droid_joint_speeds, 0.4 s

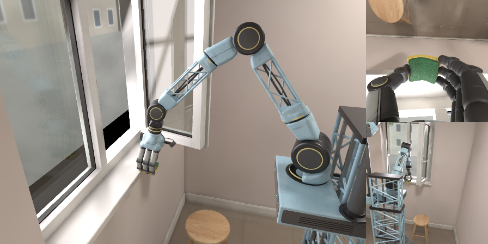R joints 14 31 20 107 -11 36 -79, 736 34 1080, 15 7 -99, 0 100 7, 64, tips 0 -49 176, 30 35 179, 0 38 179, -30 35 178. Torso joints 603. Camera 305 1012 1773, 24 -88 -41, -96 -27 0

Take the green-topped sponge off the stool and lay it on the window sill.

[-0.12, 0.42, -0.07, -0.91, -0.08, 0.81, -0.05, 0.68, 0.000, 0.000, 0.000, 0.000, 0.000, 0.000, 0.000, 0.000, 0.000, 0.000, 0.000, 0.000, 0.000]
